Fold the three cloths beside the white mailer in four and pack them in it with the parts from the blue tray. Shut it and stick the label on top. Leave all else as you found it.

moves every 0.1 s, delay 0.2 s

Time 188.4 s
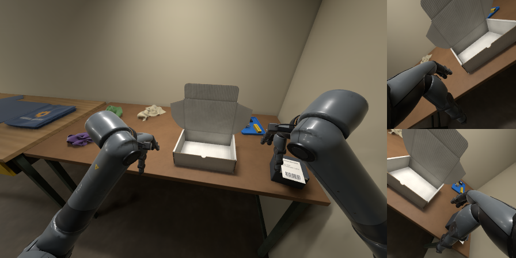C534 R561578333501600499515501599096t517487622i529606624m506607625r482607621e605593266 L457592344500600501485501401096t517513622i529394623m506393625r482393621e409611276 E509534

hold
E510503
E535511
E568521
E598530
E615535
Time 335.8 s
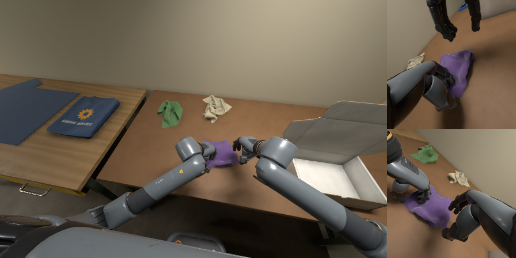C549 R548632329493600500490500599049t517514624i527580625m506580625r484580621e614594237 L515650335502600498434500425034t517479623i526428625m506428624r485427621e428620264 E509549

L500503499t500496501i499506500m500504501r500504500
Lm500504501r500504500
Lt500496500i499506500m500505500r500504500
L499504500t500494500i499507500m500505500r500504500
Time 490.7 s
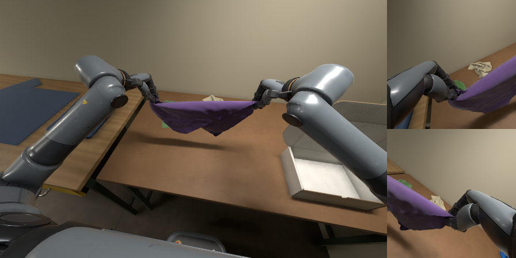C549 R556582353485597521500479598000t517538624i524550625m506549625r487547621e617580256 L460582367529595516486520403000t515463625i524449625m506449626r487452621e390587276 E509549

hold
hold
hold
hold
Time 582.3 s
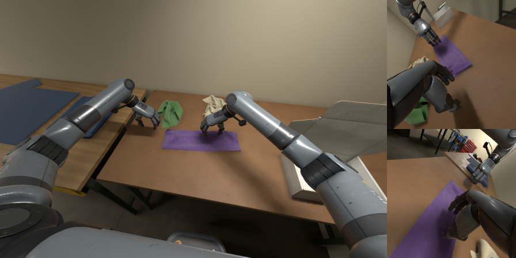C549 R520639364501600499400501503045t517516624i526577625m506578624r485578621e583586289 L439634377491600500401491506050t517486623i527420625m506420624r484420621e400579296 E509549

R482516502m500500499
R487512502
R494507500
hold
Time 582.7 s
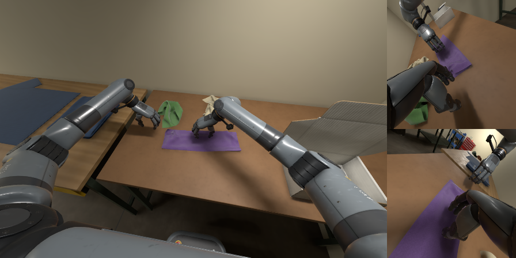C549 R510646365501600500400501504046t517516624i526578625m506578624r485578621e576587291 L439634377491600500401491506050t517486623i527420625m506420624r484420621e400579296 E509549

hold
R500500500
R500501500
R499505500
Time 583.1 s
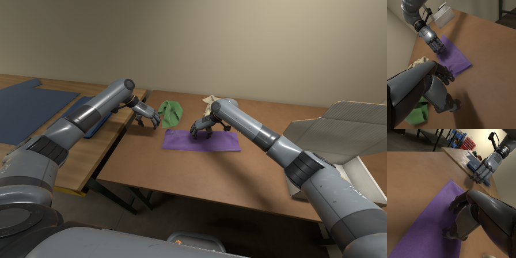C549 R510646365501600500400501504046t517516624i526578625m506578624r485578621e576588291 L439634377491600500401491506050t517486623i527420625m506420624r484420621e400579296 E509549

R499509500500501500500
R500507500
hold
hold
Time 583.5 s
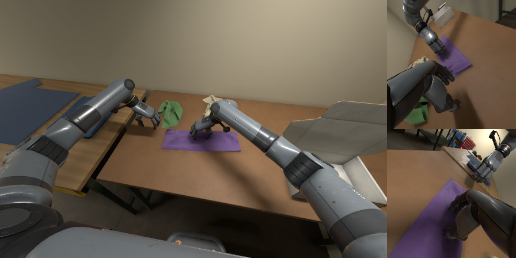C549 R509649365501600500400501505046t517516624i526578625m506578624r485578621e575588291 L439634377491600500401491506050t517486623i527420625m506420624r484420621e400579296 E509549

hold
R500500500
R500502500
R500504500
R500504499
R500504499
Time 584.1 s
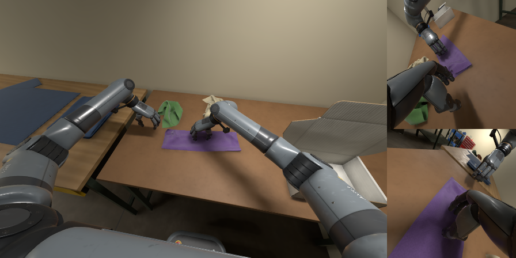C549 R509650365501600500400501505046t517516624i526578625m506578624r485578621e575589291 L439634377491600500401491506050t517486623i527420625m506420624r484420621e400579296 E509549

R500504500
R500504500
R500504500
R500505500
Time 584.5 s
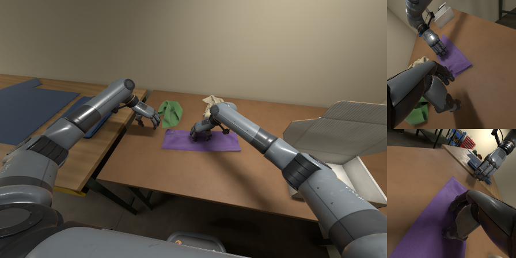C549 R509651365501600500400501505046t517516624i526578625m506578624r485578621e574589291 L439634377491600500401491506050t517486623i527420625m506420624r484420621e400579296 E509549

R500500500
hold
hold
hold
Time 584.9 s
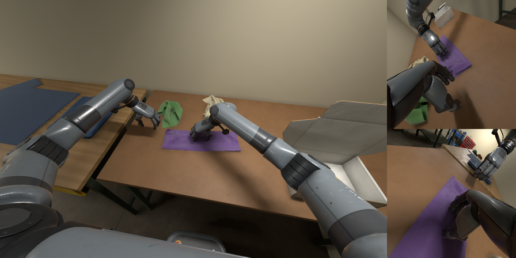C549 R509651365501600500400501505046t517516624i526578625m506578624r485578621e574589291 L439634377491600500401491506050t517486623i527420625m506420624r484420621e400579297 E509549

hold
Rt500500499
Rt500504499i500496500m500497500r500496500
R500502500t500505500i500495500m500496500r500495500
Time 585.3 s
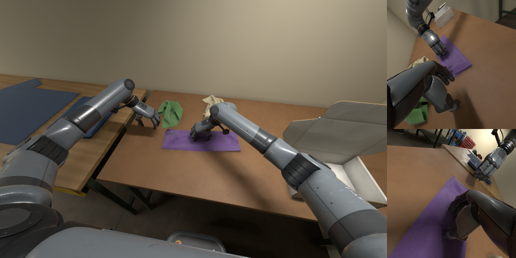C549 R509651365501600500400501505045t517516623i526578625m506578624r485578621e574589291 L439634377491600500401491506050t517486623i527420625m506420624r484420621e400579296 E509549

Rm500496500r500495500
R501503500t500503500i500495500m500496500r500495500
Rt500504500i500496500m500496500r500495500
Ri500495500m500496500r500495500
R501504500t500504500i500495500m500496500r500495500
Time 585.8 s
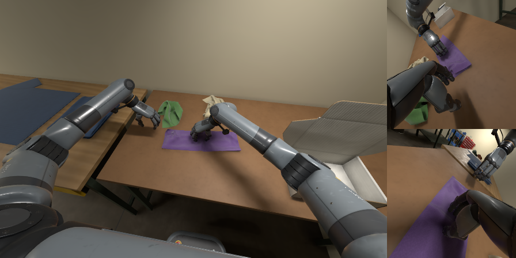C549 R509651366501600500400500505036t517520623i526573625m506573624r485571621e574589291 L439634378491600500401491506050t517486623i527420625m506420624r484420621e400579297 E509549

Rt500504500i500495500m500496500r500495500
Rt500505500i500495500m500496500r500495500
Rt500505500i500495500m500496500r500495500
Rt500505500i500495500m500496500r500495500
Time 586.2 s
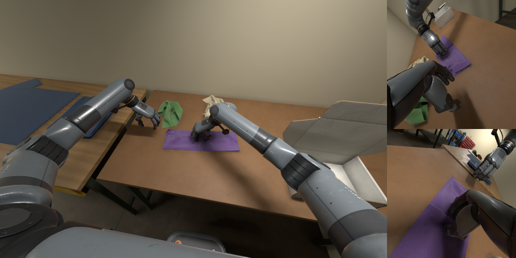C549 R509651366500600500400500505029t517523624i525569625m506568624r486565621e574589291 L439634378491600500401491506050t517486623i527420625m506420624r484420621e400579297 E509549

Rt500505500i499495500m500496501r500495500
Rt500505500i499494500m500496501r500495500
Rt500506500i499494500m500495500r500495500
R502503500t500506500i499494500m500494500r500495500
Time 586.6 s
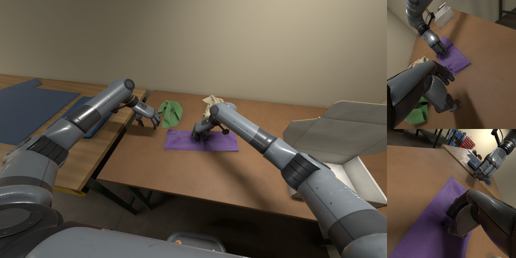C549 R509651366500600500400500505019t517528624i525564625m506563625r486559621e574589291 L439634378491600500401491506050t517486623i527420625m506420624r484420621e400579297 E509549

R502504500t500506500i499493500m500494500r500495500
Rt500507500i499493500m500494500r500495500
R501504500t500507499i499492499m500494499r500495500
Rt501504499i499491498m500493499r500496500
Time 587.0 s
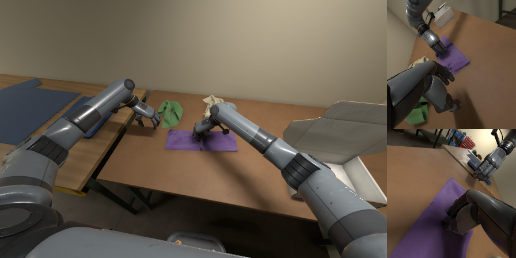C549 R509651366500600500400500505007t516533625i524557626m506556626r487552621e574589291 L439634378491600500401491506050t517486623i527420625m506420624r484420621e400579297 E509549

Rt501507498i500495498m500497498r500497500
Rt501514496i499493497m500496497
Rt502520494i499491496m500495497
Rt502522493i499490496m500494497
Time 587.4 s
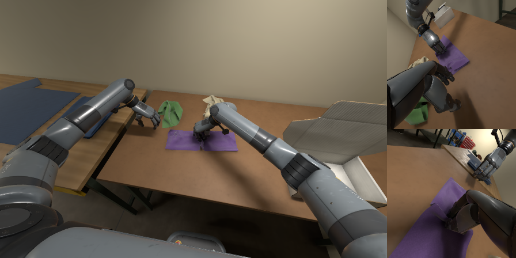C549 R509651366501600500400501505003t516533625i524552625m506555625r487548621e574589291 L439634378491600500401491506050t517486623i527420625m506420624r484420621e400579297 E509549

hold
hold
hold
hold
hold
hold
hold
hold
R501504500
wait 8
R501499500
R501492500
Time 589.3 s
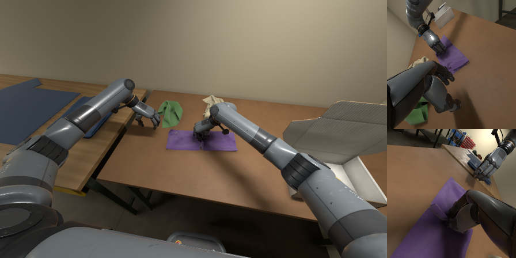C549 R509651366501600500400501505000t516537624i524552625m506554624r487548621e574589291 L439634378491600500401491506050t517486623i527420625m506420624r484420621e400579297 E509549

R501482500m500495498
R501474500
R500471499499500499500
R500471499
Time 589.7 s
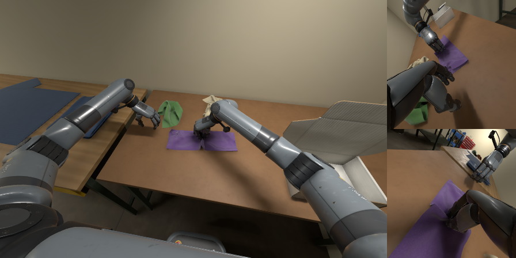C549 R510645365501600500400501505000t516538624i524552625m506553624r487548621e577588291 L439634377491600500401491506050t517486623i527420625m506420624r484420621e400579296 E509549

R500472500
R500473500501500500500
R500472499502500499500
R500471498502500499500
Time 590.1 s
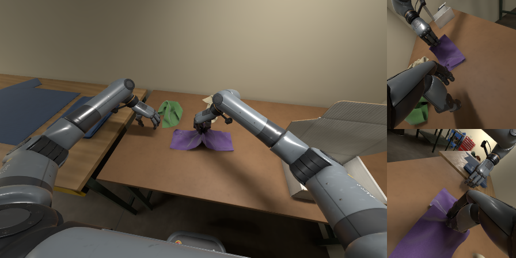C549 R510633365502600500400502505000t516538624i524552625m506553624r487548621e579584292 L439634377491600500401491506050t517486623i527420625m506420624r484420621e400579296 E509549

R499472499502500499500
R500472499502500499500
R500473498501500499500
R500472498501501499500
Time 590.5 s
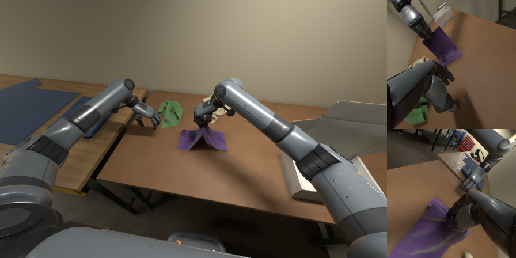C549 R510619365504600504400504505000t516538624i524552625m506553624r487548621e582581293 L439634377491600500401491506050t517486623i527420625m506420624r484420621e400579296 E509549

R500472497502501498500e506487503
R500473496502501498500e507487503
R500473494501501498500
R501474493501501498500
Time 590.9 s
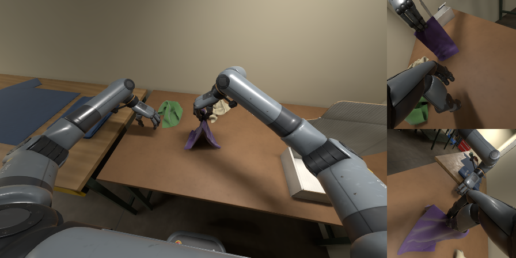C549 R510608364506600506400506507000t516538624i524552625m506553624r487548621e585576294 L439634377491600500401491506050t517486623i527420625m506420624r484420621e400579296 E509549

R502473493502501498500
R502474492501502498500
R501479493501501499500
R501485494
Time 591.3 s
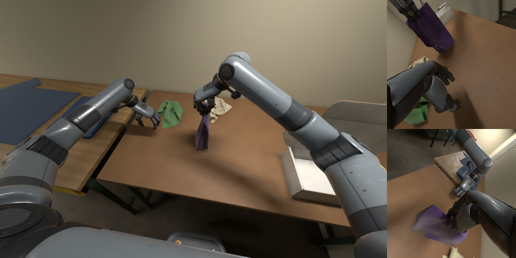C549 R511597361509599508401509509000t516538624i524552625m506553624r487548621e587571294 L439634377491600500401491506050t517486623i527420625m506420624r484420621e400579296 E509549

R501492497
hold
R500500500500501500500
hold
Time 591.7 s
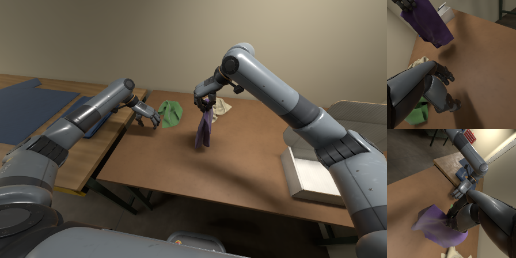C549 R511593359510599509401509509000t516538624i524552625m506553624r487548621e588570294 L439634377491600500401491506050t517486623i527420625m506420624r484420621e400579296 E509549

hold
hold
hold
hold
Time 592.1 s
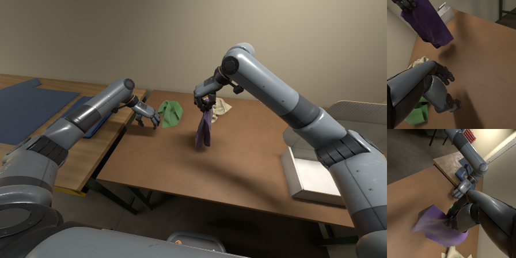C549 R511593359510599509401509510000t516538624i524552625m506553624r487548621e588570294 L439634377491600500401491506050t517486623i527420625m506420624r484420621e400579296 E509549

hold
hold
hold
hold
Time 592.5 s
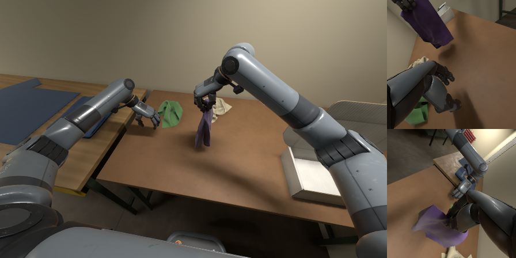C549 R511593359510599509401509510000t516538624i524552625m506553624r487548621e588570294 L439634377491600500401491506050t517486623i527420625m506420624r484420621e400579296 E509549

hold
hold
hold
hold
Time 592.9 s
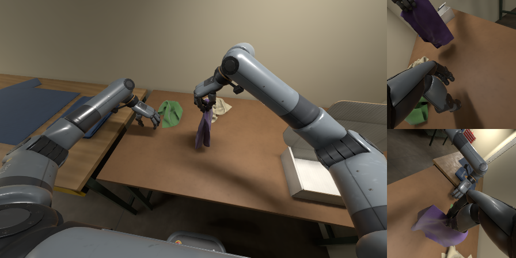C549 R511593359510599509401509510000t516538624i524552625m506553624r487548621e588570294 L439634377491600500401491506050t517486623i527420625m506420624r484420621e400579296 E509549

hold
hold
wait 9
R506497495
R512494490501500499500
